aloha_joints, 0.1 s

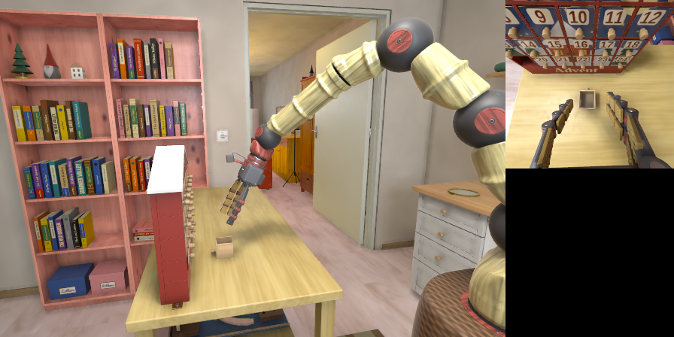R joints 48 23 11 92 32 38 107, 567 -459 135, 46 -2 -89, 2 -100 4, 70. Torso joints 66. Base. Camera 650 369 448, -19 -96 -19, -98 20 -2
[0.839, 0.395, 0.201, 1.599, 0.564, 0.669, 1.873, 0.53, 0.066, 0.000, 0.000, 0.000]

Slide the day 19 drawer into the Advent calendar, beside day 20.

[0.834, 0.392, 0.223, 1.630, 0.592, 0.625, 1.916, 0.53, 0.066, 0.000, 0.000, 0.000]
